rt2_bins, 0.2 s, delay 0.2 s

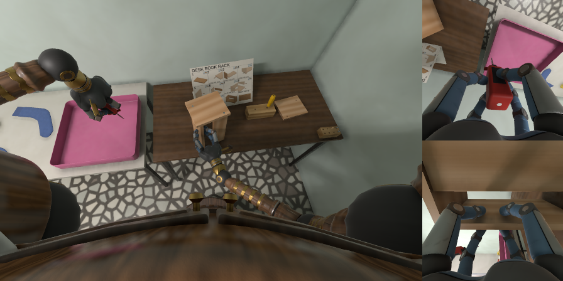R 555 67 199, 90 43 1, -30 64 -71, 50, tips 0 -35 179, 34 0 179, 0 35 179, -34 0 178. L 536 450 459, 23 11 -97, -93 33 -18, 31, tips 0 25 176, 14 -12 172, -21 -25 175, -34 13 179. Base. Camera 96 5 1077, 42 1 -91, 2 -100 0

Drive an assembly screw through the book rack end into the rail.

0 148 137 128 128 128 128 189 128 128 128 128 128 128 128 128 128 128 128 128 128 128 128 128 128 128 234 128 128 128 129 129 129 128 128 128 128 128 128 128 128 128
